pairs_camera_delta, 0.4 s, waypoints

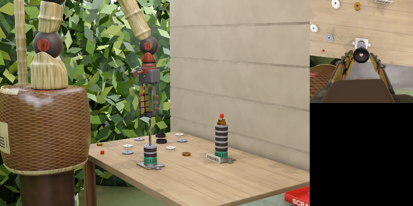R -23 30 1964, 1 99 15, 66 11 -75, 57. Base. Camera 581, -1 -99 -15

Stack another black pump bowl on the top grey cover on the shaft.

position x=+0 y=+78 z=+12 rotation rx=-0.1 ry=+0.0 rz=+0.0 grip=-3 | base forward=+0 left=+0 turn_left=+0.0
